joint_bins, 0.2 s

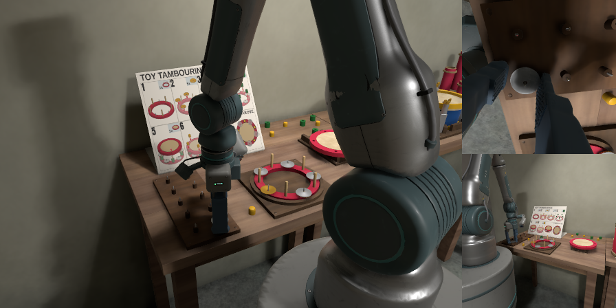R joints -26 19 141 -7 18 135, 342 146 26, 5 -1 -100, 98 -21 5, 41. Torso joints 45. Camera -230 273 491, 85 -23 -48, -27 -96 -1

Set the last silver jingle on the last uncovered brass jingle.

128 128 128 128 128 128 91 128
